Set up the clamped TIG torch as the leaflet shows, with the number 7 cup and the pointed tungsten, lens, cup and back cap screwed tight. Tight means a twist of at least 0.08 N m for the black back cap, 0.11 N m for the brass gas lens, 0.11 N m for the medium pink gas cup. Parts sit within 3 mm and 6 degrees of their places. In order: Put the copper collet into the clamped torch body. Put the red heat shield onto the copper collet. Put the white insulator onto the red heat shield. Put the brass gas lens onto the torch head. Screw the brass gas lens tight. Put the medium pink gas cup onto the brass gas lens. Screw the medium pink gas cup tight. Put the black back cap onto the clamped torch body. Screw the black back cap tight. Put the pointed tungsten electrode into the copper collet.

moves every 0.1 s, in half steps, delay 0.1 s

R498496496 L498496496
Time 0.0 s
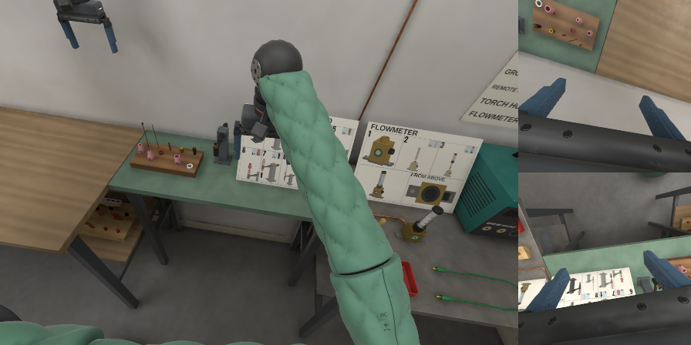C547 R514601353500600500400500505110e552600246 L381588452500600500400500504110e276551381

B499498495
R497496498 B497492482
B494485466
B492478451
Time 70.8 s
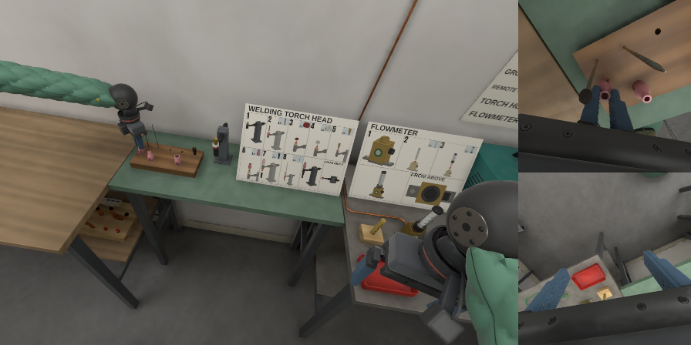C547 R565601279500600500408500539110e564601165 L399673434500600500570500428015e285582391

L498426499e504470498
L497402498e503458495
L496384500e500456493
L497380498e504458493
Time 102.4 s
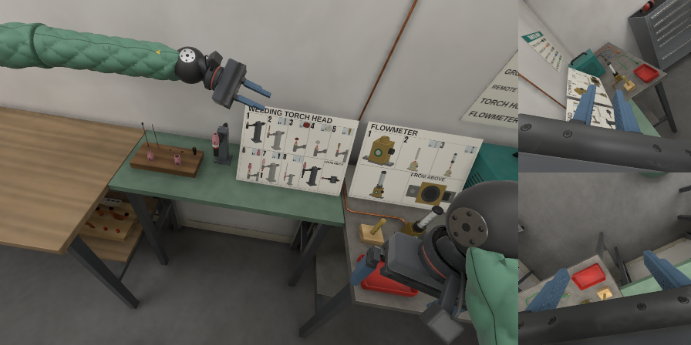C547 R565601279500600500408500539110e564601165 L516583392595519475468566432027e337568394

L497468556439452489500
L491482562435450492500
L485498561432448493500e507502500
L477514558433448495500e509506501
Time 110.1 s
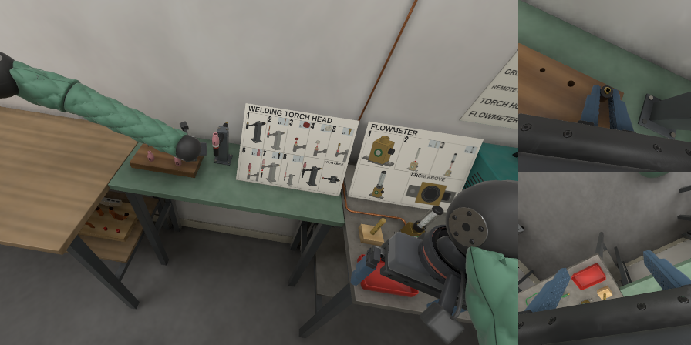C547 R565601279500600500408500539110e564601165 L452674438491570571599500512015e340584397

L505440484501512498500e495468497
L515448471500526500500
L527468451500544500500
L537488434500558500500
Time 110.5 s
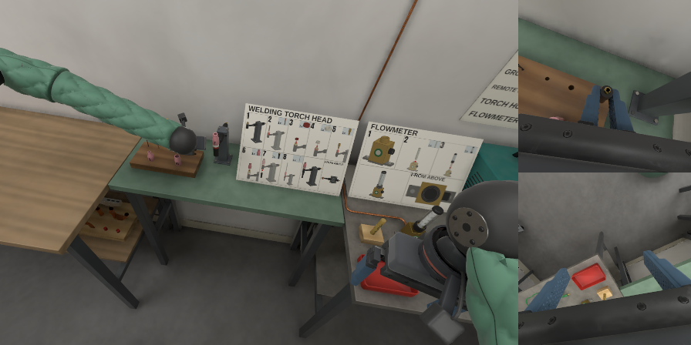C547 R565601279500600500408500539110e564601165 L454664434501569572600500499015e337577396

L540500424500564500500
L540504421500568500500e481498500
L540506421498568499500e484498500
L540506424498566499500
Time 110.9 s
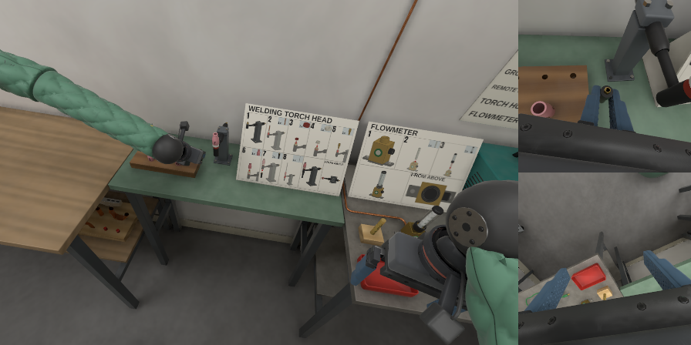C547 R565600279500600500408500539110e564600165 L463665418533569564589501454015e331575396

L541504443498552499500
L539500470499536497500
L532500493501522498500
L521498508500508500500
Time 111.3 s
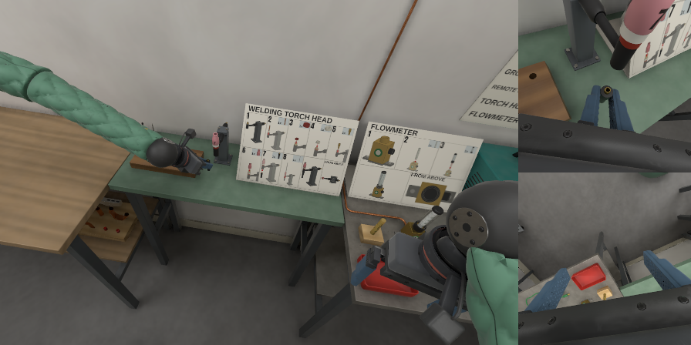C547 R565601279500600500408500539110e564601165 L472666409553569549568500427015e328574396

L509496508
hold
hold
hold
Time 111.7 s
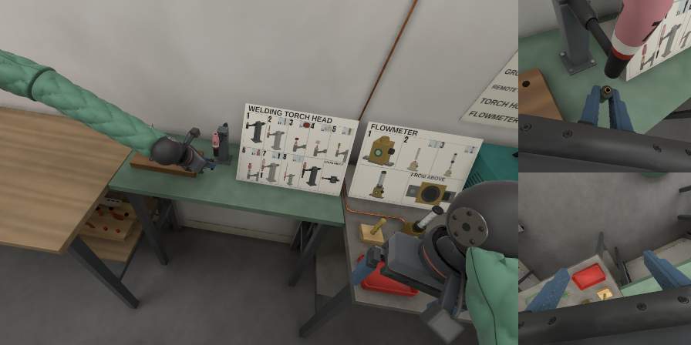C547 R565601279500600500408500539110e564601165 L474666410553569548567500426015e330574396

L501498503
L506498506
L513496510
L516496512
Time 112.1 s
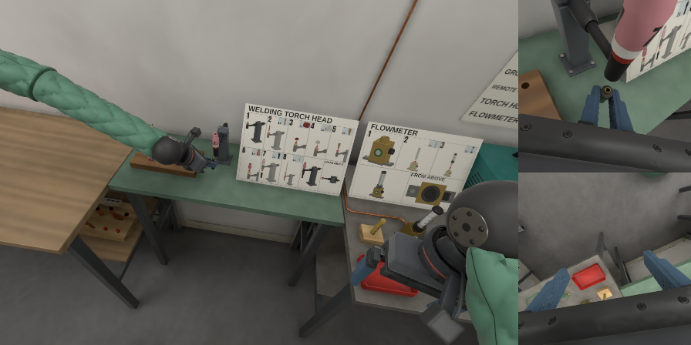C547 R565601279500600500408500539110e564601165 L475666411553570548567500426015e331574396

L513496513
L507496509
L502496504
hold
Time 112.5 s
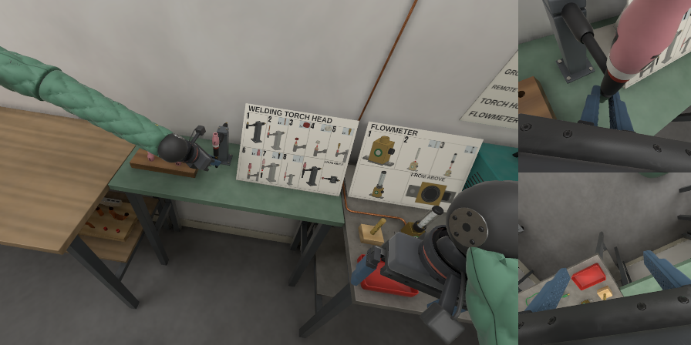C547 R565601279500600500408500539110e564601165 L478666413553570548567500426015e334574396

L497494498
L497490498
L498486499
L498486499
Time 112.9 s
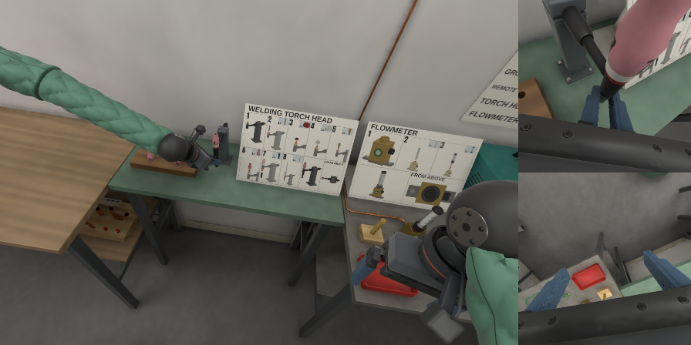C547 R565601279500600500408500539110e564601165 L478665413553569548567500426015e334574396

L497488498
L496490500
hold
hold
L498494499501492498500
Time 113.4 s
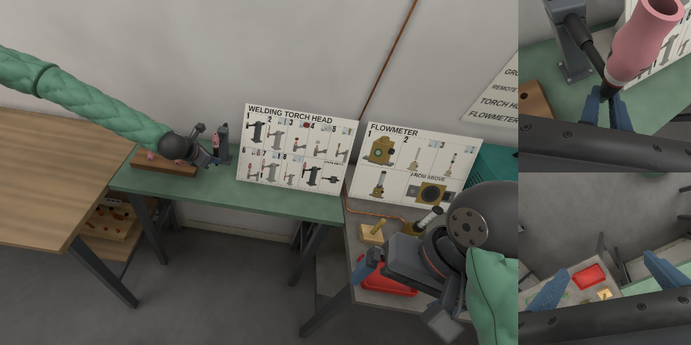C547 R565601279500600500408500539110e564601165 L478663413553570548567500426015e333572396

L498494499501482498500
L497494501500466500500
L497494501500452500500
L497494501501442498500e578514493
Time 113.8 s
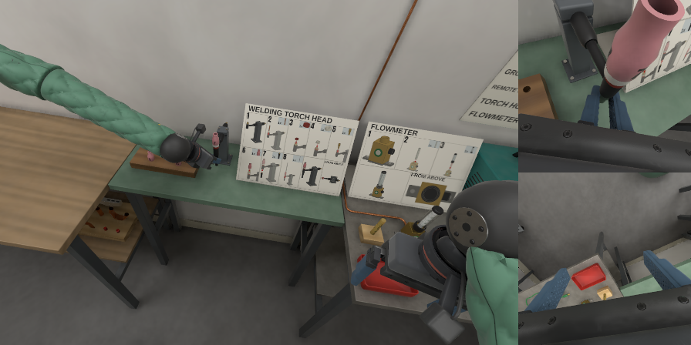C547 R565601279500600500408500539110e564601165 L478663413546570555577500436015e337573396

L497494501501438498500
L496494500500438500500
L496494500500442500500e585520485
L496496500501452498500
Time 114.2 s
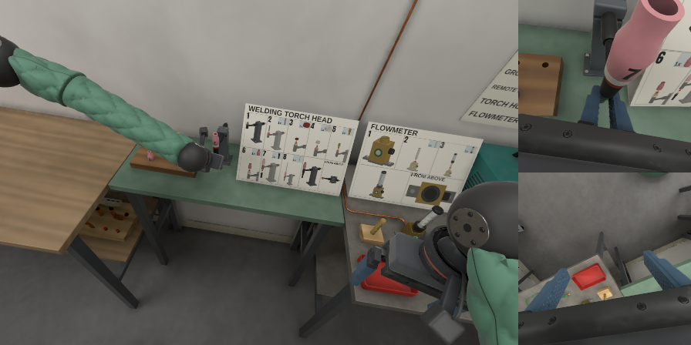C547 R565601279500600500408500539110e564600165 L478663414518570570597500475015e352575394

L496498500501464498500
L496500500500478500500
L496502500
hold
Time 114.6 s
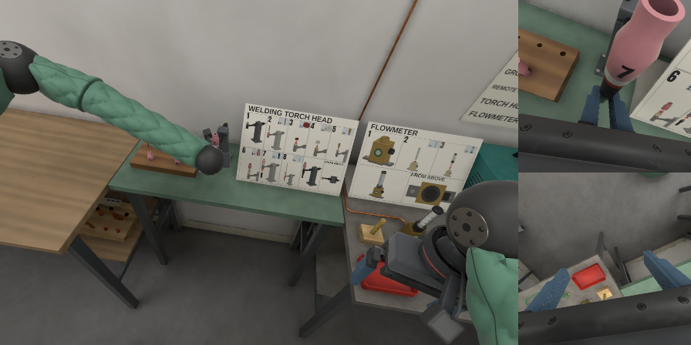C547 R565600279500600500408500539110e564600166 L477663414498570572600500503015e361578392

hold
L496502500500498500510
L496502500500498500505
hold
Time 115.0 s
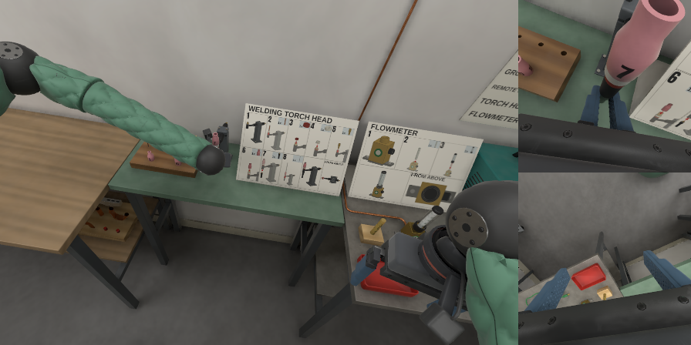C547 R565601279500600500408500539110e564600166 L477663414498569572600500503021e362578392

hold
hold
hold
L499496497504506500500
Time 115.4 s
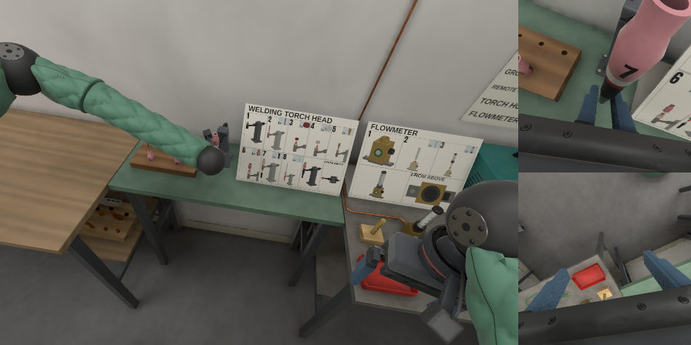C547 R565601279500600500408500539110e564600165 L477664414497570572600500504020e362578392

L498496499510514499500
L498494499523526497500
L497488501536540494500e491482499
L497486501547552491500
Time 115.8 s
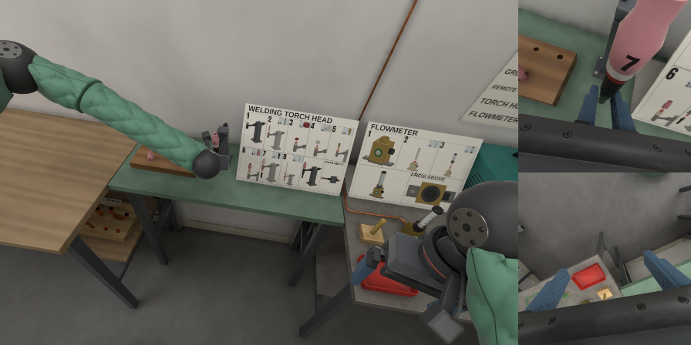C547 R565601279500600500408500539110e564600165 L478664414505563577600500494020e360577392

L500486500550558486500
L501488498549560480500
L499488497545560475500
L499490495535550476500
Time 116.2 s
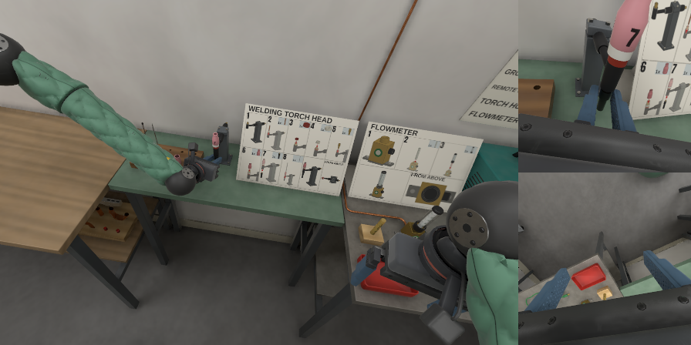C547 R565600279500600500408500539110e564600166 L478661414543532584589500455020e352573394

L497494494524534484500e449562516
L497496498513520489500
L491496507506508494500e475534506
L498494511
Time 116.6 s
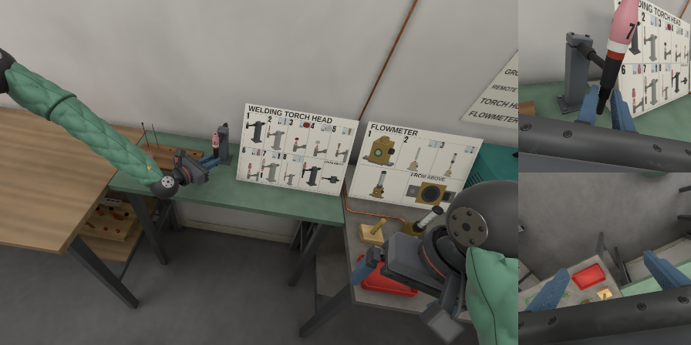C547 R565601279500600500408500539110e564600165 L478661413567510573574500433020e340582397

L509498519
L519500530
L522502534
L520502533
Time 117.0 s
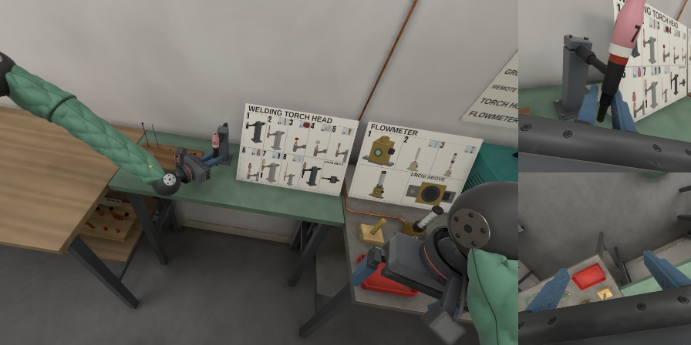C547 R565601279500600500408500539110e564601166 L480660417568509573573500431021e340584397

L522502534e532512498
L519502523e530506497
L517500503e533508496
L506500485e520510498
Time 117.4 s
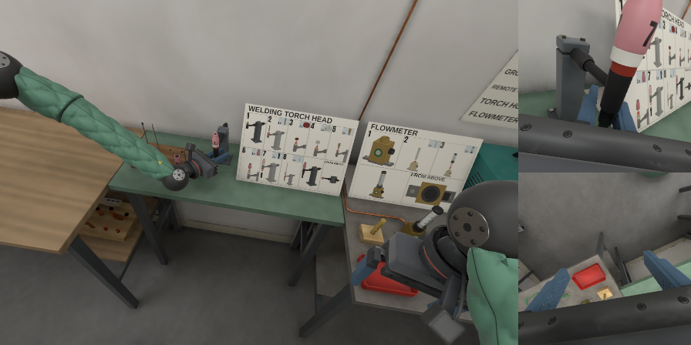C547 R565601279500600500408500539110e564601166 L486661422568509573573500432020e345585396

L489492475e507504500
L477492468e497502501
L472490465e497500501
L472492465
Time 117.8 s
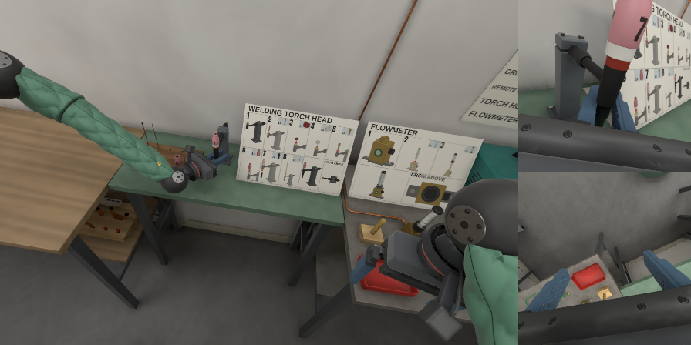C547 R565601279500600500408500539110e564601166 L484661419568509573573500432021e343585396

L474492466
L476496477
L478496494
L488498512
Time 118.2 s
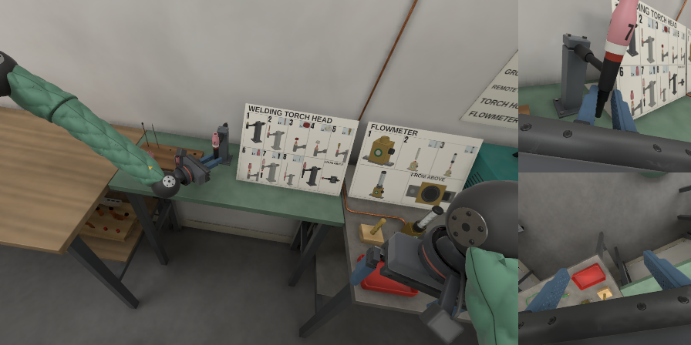C547 R565601279500600500408500539110e564600165 L479660413568509573573500432020e339584397

L505500524
L518500529e527508497
L523502532e527508497
L523502532e527510497
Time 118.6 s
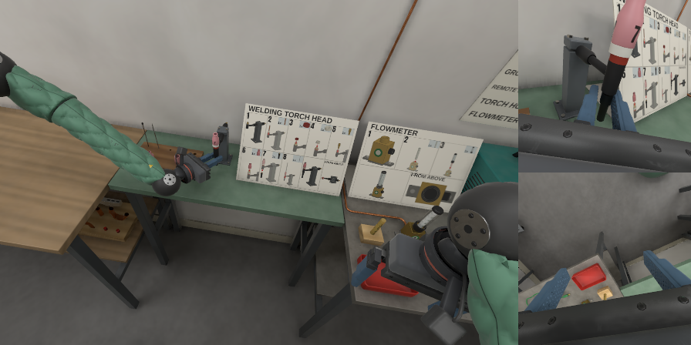C547 R565601279500600500408500539110e564600165 L481660417568509573573500431021e341584397

L521502531e527510497
L520500521e527510497
L517500503e527512497
L505498487e520506498
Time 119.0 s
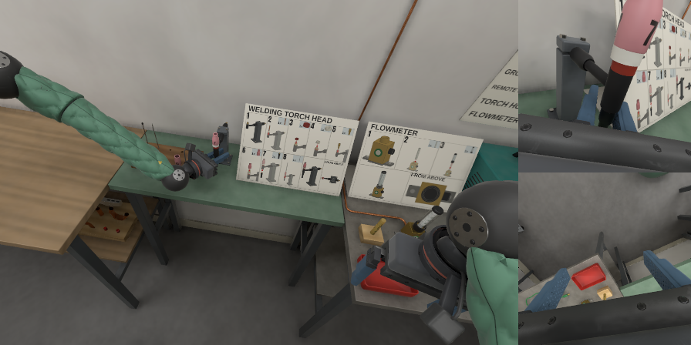C547 R565601279500600500408500539110e564600166 L486661422568509573573500432020e345585396

L490494473e510502499
L477492468e497502501
L472492465e495504501
L472492465e495504501
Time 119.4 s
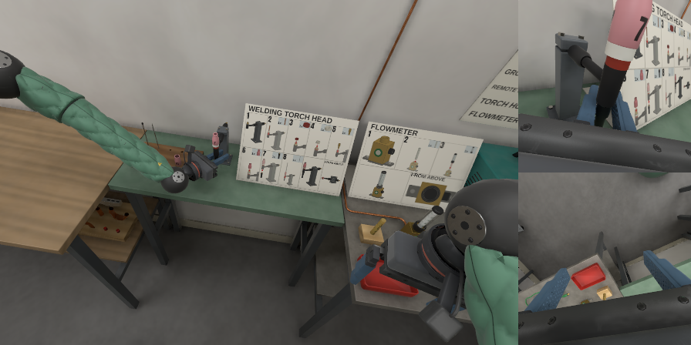C547 R565601279500600500408500539110e564601166 L484661419568509573573500432021e343584396

L474492466e490502501
L475494476e493502500
L476494493
L488494509
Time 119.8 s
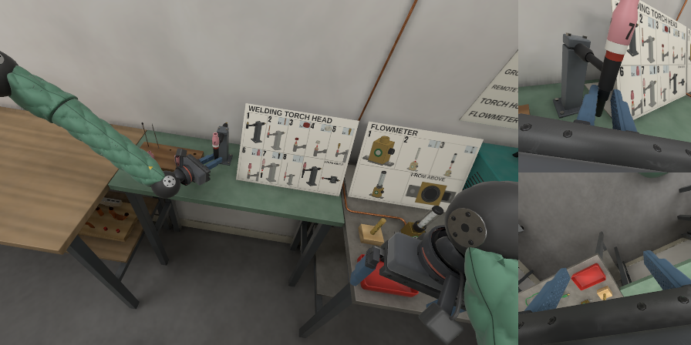C547 R565601279500600500408500539110e564601165 L479661414568509573573500432020e340584397

L505500524
L518500529
L525502533
L525502533e534510497
